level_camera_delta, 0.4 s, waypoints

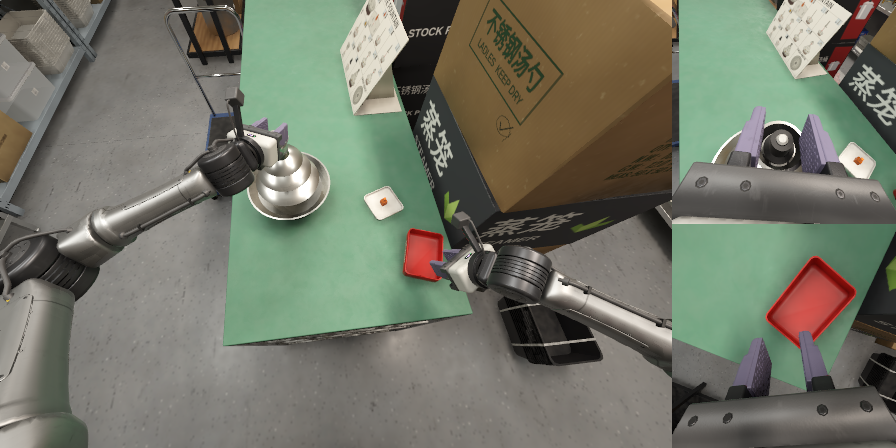R 246 559 169, -28 88 37, 80 0 60, 33. L -141 427 439, 31 32 89, 94 0 -33, 39. Base. Camera 714, 0 90 43, 100 0 0

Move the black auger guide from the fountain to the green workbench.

L500500500498499500463 B500500500
